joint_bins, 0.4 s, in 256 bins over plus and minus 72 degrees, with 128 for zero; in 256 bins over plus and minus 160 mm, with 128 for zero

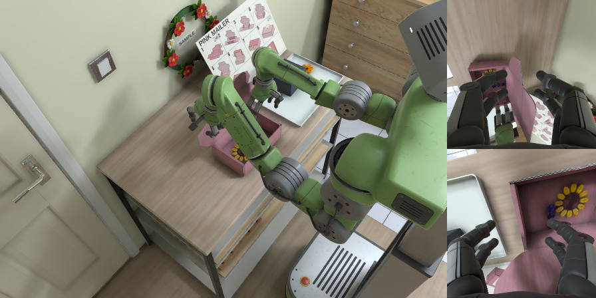R joints -9 2 79 25 49 -132 -22, 561 -116 110, 1 2 -100, 17 98 2, 87, tips 18 -51 147, 18 52 147, -18 51 147, -18 -51 146. L joints -3 2 78 57 65 -148 -115, 597 153 282, 40 -9 -91, 91 1 41, 48, tips 19 32 147, 18 -32 147, -18 -32 146, -18 32 147. Torso joints 708. Base. Camera -13 676 1265, 41 -40 -82, -77 -64 -8

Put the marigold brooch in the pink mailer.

149 129 121 138 132 124 77 176 128 128 128 128 128 128 128 128 128 128 128 128 128 128 128 128 128 128 128 97 128 128 128 128 128 128 128 128 128 128 128 128 128 128 128 128
